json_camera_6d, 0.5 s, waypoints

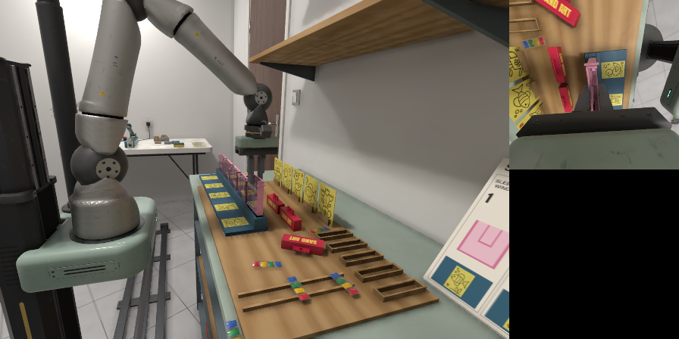R 3 26 738, -3 97 25, -94 5 -32, 16. Base. Camera 364, 3 -97 -26
{"arm": {"position": [0.003, 0.026, 0.738], "rotation": [0.327, 0.243, -0.913, -0.945, 0.054, -0.324], "gripper": 0.016}, "base": [0.000, 0.000, 0.000]}

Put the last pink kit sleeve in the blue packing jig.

{"arm": {"position": [0.004, 0.036, 0.740], "rotation": [0.326, 0.258, -0.910, -0.945, 0.060, -0.322], "gripper": 0.008}, "base": [0.000, 0.000, 0.000]}
